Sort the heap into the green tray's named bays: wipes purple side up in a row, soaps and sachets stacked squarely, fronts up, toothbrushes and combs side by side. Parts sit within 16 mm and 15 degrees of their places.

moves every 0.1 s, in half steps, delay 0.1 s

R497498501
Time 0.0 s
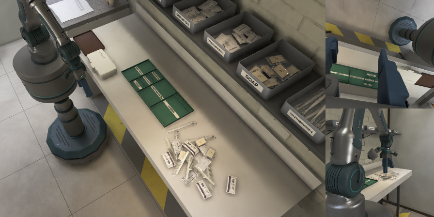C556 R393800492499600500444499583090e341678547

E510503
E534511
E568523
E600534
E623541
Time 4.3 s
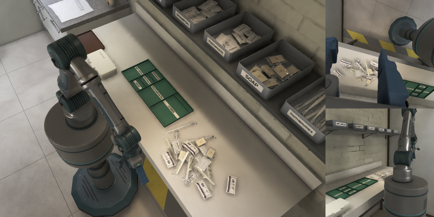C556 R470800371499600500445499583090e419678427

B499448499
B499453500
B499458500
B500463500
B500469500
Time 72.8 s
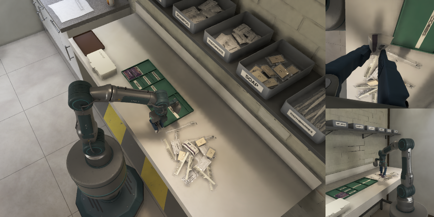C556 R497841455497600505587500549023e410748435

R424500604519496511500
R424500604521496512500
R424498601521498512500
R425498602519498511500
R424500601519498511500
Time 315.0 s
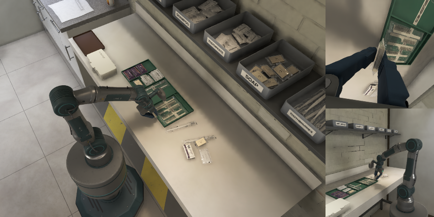C556 R491847479528595516579468551009e394748429

R458502621
R458502621
R461502620
R461502620
R459502619
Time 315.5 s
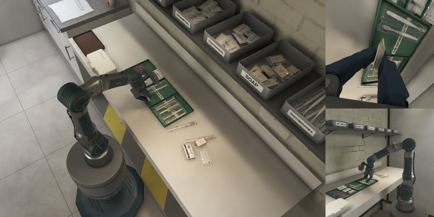C556 R481848510529594516579467552009e404748432

R459502619504500500500
R460502617
R462502614
R466506604
R475518576
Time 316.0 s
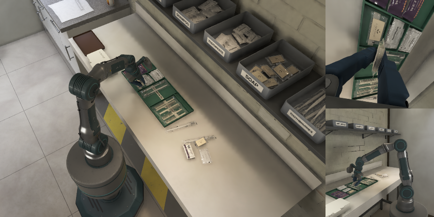C556 R471848540529594517579466551009e413749449

R483530549
R491538521
R497540505
R499526497
hold
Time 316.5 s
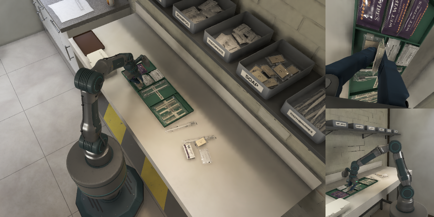C556 R468857550529594518579466551009e416751460

hold
hold
hold
hold
R500498496
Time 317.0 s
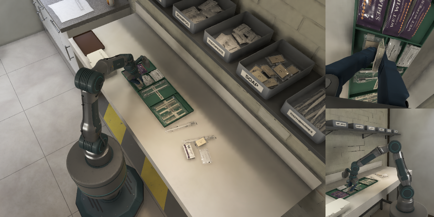C556 R468857550529594518579466551009e417752460

R502498494
hold
hold
hold
R499496497500500500510
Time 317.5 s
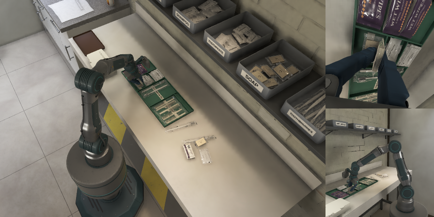C556 R469857549529594518579466551009e417752460

R499496497500500500508
hold
hold
R499498497498500503500
R499500497490500515500
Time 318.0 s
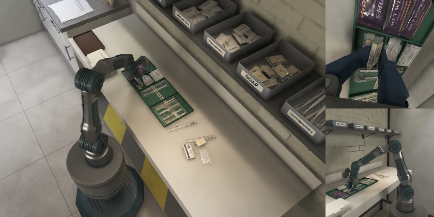C556 R469857549529594518579466551017e417752460

R501500498483500527500
R500500500480500535500
R498500499481500533500
R498498496490498520500
R498498496496498507533
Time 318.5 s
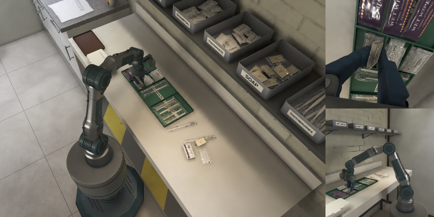C556 R469858549505600503584494554017e424755468

R498498496500500500500
hold
hold
hold
hold
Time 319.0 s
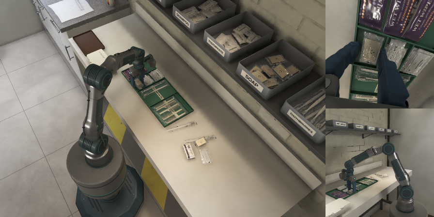C556 R469858549505600503584495554050e424756469

hold
hold
R499492497
R499474497498500503500
R498456496496500507500
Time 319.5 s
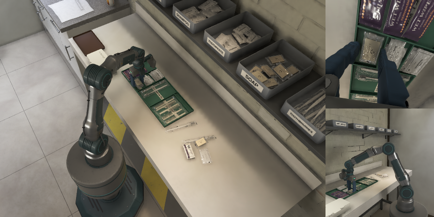C556 R469857549504600503584495554050e424756469

R488442490496500507500
R476436482497500505500
R469438478
R473450480
R483472486
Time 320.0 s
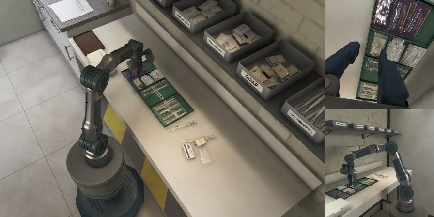C556 R464843546500600500584500554050e422754465

hold
hold
hold
R520496470500502500460
R539494440500504500460
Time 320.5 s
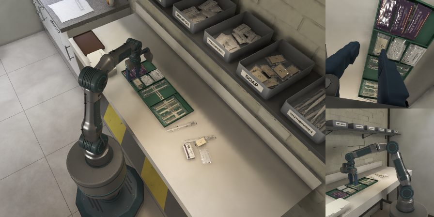C556 R463841545500600500584500554050e420753463

R559492412502506501460
R568494401500508500460
R573494393498508499476
R573494392499508497500
R574494392499508497500
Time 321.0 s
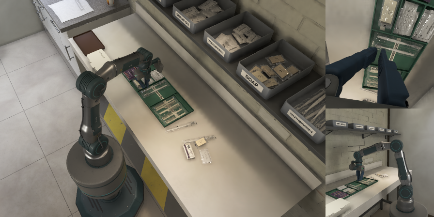C556 R479840522499600500587500549001e420750452

R575494395498508499500
R575496395498508499500
R575494395498508499500
R574494392497508496500
R574494393497508496500
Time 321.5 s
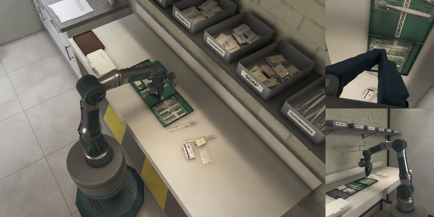C556 R499839495499600501591500543000e421749445

R574494393498508499500
R574494393498508499500
R574494395496508498500
R571494395496508498500
R574494394499508497500
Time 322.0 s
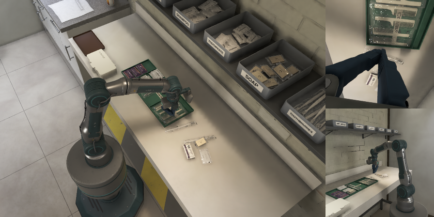C556 R518838467499600501593500536000e428750441

R575494394499508497500
R574494395496508499500
R572494396496508499500
R573494394498508499500
R573494393499508497500
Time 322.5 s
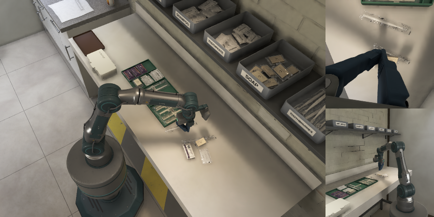C556 R537837440499600501596500529000e442754436

R573494396499508498500
R569494401496508499500
R558496416496506499500
R545496437498504500500
R523496464499502498500
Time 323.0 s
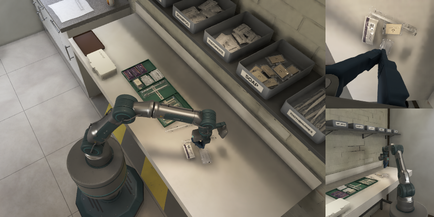C556 R554836415499600501597500523000e459763428

hold
hold
hold
hold
hold
R497498503
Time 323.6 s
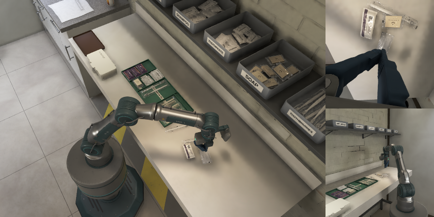C556 R556836412500600500598500522000e462765426

hold
R495496503
hold
hold
hold
R513526505500500498500
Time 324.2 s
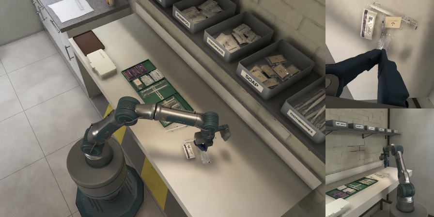C556 R556836413500600500598500522000e462765426

R528554511
R538576513501500496500
R536576512501502494500
R524564510
R513552505
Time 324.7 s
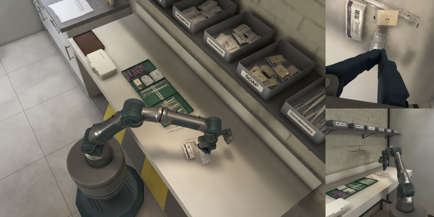C556 R563850415502600501598498522000e468769426

R502544502
R498540502
R498522502
R498508500
hold
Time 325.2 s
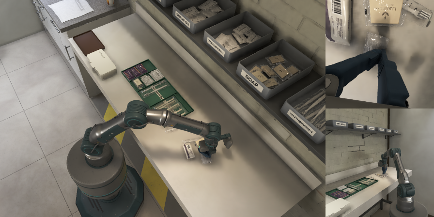C556 R565861416503600501598497521000e471772426

hold
R492500474500498500500
R484500445500496500500
R474500426500492500500
R463500421500490500500
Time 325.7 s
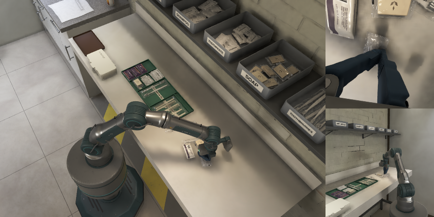C556 R564862410504600502597496524000e471772424

R445500424498486501500
R430500430498484501500
R422500442497482501500
R417500448497480503500
R414500450497480503500
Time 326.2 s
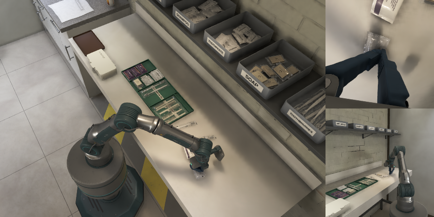C556 R551862394505600503593494537000e462766418

R415500450498480504500
R415500451497482505500
R417500452497486505540
R423500457498488503540
R433500463498492503540
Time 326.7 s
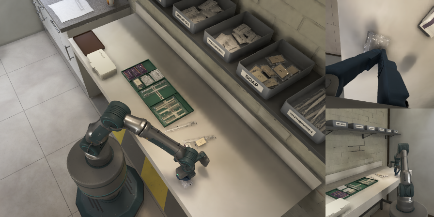C556 R532861383505600503586494551005e449759416

R456500475498496503540
R477500488500498504520
hold
hold
R491500496498500503500
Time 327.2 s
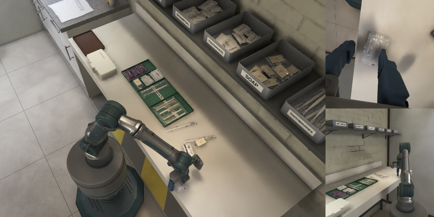C556 R526861379504600503584495554060e445757415

hold
hold
R483502494510500485500
R473502487521500468500
R464502479528500456500
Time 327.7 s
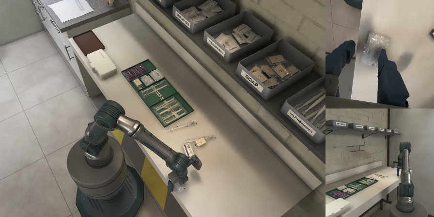C556 R525861378512599507583486554060e443757415

R466502478530500453500
R470502483534500448500
R477502488537500443500
R480502487540500438500
R483502486539500437500
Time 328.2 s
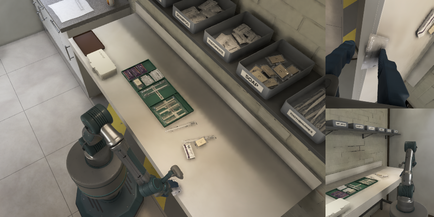C556 R518862374553577535565436541060e431754408

R486502489534500444500
R489502491526500457460
R493502496514500475460
R496502499505500492460
R499502502500500500463
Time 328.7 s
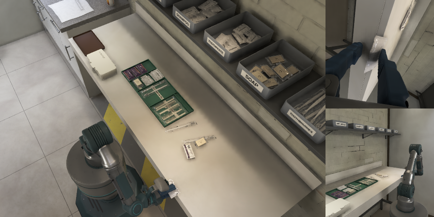C556 R516861372576542549535409523031e433761392

hold
hold
hold
hold
R497502501500500500497
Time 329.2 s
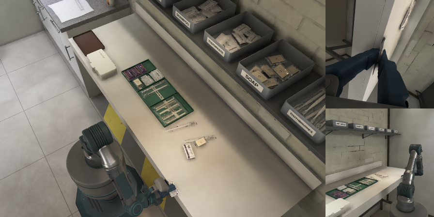C556 R516861372576542550536409522002e433761391

hold
hold
hold
hold
hold
R503468509489500514500
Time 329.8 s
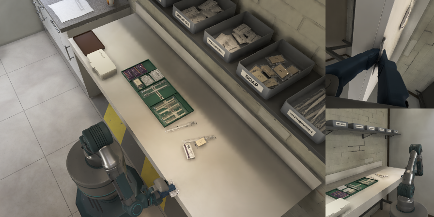C556 R516861372576542550535409522001e433761391

R512438522479498529500
R520418551468494546500
R521428571461488556500
R511446597462472545500
R497472614473454530500
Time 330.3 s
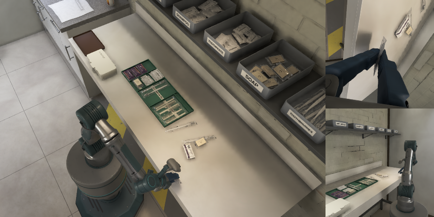C556 R520847383553575539560434545001e426752413

R484492624482442519500
R478496627485438513500
R477496630485436510500
R478498631487436509500
R477500630486436507500
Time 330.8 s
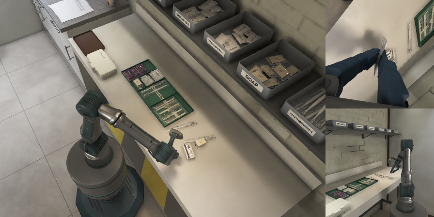C556 R517845416519589542535454582001e425750424

R477500630485438505500
R476498631484438504500
R478498630484436500500
R478498630484436498500
R477498630484438496500
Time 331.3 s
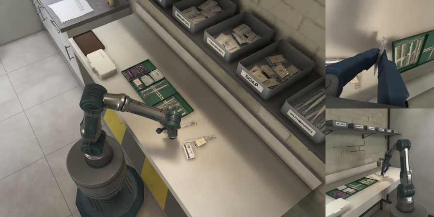C556 R512844449496595530485470594001e426750432

R476498630485438495500
R476498629485436493500
R477500630486436491500
R477500629487438490500
R477500630489438489500
